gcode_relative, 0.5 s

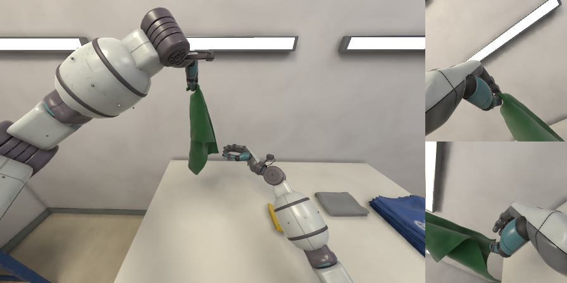R 782 -72 1109, 18 98 0, 98 -18 0, 28, tips 22 34 152, 30 82 154, 6 83 155. L 784 79 1442, 55 -1 -83, -83 2 -55, 0, tips 21 -42 154, 30 -63 155, 5 -61 155. Base. Head 0 30. Camera 172 0 1524, 87 0 -50, 0 -100 0

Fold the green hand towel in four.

T1 G91 G1 X8.2 Y44.2 Z4.7 A0.0 B0.1 C-0.6 S30.2
